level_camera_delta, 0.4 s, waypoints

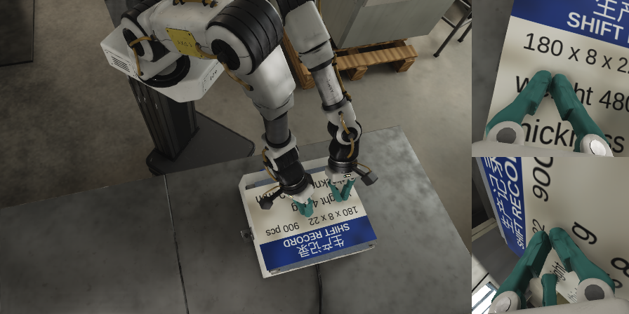R 219 772 214, 45 76 -46, -53 65 55, 0. L 317 773 254, 16 79 -60, -97 0 -25, 0. Camera 889, 4 90 42, 100 -5 0

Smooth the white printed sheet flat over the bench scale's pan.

R447501476500500500500 L500503501501500500500
